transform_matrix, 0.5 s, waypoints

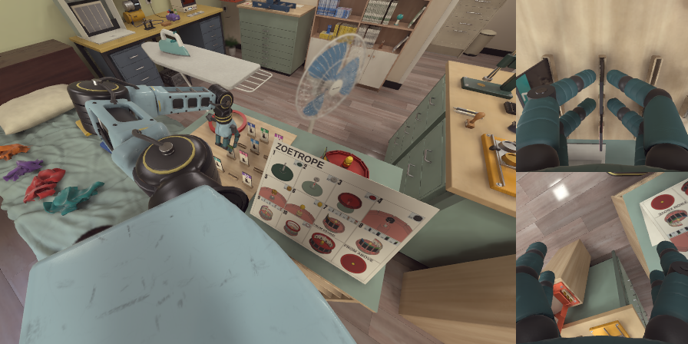R 418 -214 356, 0 0 -100, 0 100 0, 112, tips 19 -66 131, 19 66 131, -19 66 131, -19 -66 131. L 259 581 88, -1 -1 -100, 90 44 -1, 10, tips 18 12 131, 19 -14 131, -19 -15 131, -19 14 131. Base. Head 59 54. Camera 90 64 623, 30 50 -81, 85 -52 0
right matrix: -1.000 0.000 -0.002 0.418 0.000 1.000 -0.002 -0.214 0.002 -0.002 -1.000 0.356; gripper: 0.112; thumb: 0.019 -0.066 0.131; index: 0.019 0.066 0.131; middle: -0.019 0.066 0.131; ring: -0.019 -0.066 0.131
left matrix: -0.440 0.898 -0.005 0.259 0.898 0.439 -0.008 0.581 -0.005 -0.008 -1.000 0.088; gripper: 0.010; thumb: 0.018 0.012 0.131; index: 0.019 -0.014 0.131; middle: -0.019 -0.015 0.131; ring: -0.019 0.014 0.131
base: 0.000 0.000 0.000
head: 1.023 0.942

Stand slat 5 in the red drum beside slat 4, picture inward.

right matrix: -1.000 0.000 -0.002 0.418 0.000 1.000 -0.001 -0.215 0.002 -0.001 -1.000 0.356
left matrix: -0.439 0.898 -0.001 0.259 0.898 0.439 -0.001 0.580 -0.001 -0.001 -1.000 0.079; gripper: 0.000; thumb: 0.018 0.007 0.132; index: 0.019 -0.011 0.130; middle: -0.019 -0.007 0.131; ring: -0.019 0.005 0.131
head: 1.021 0.941
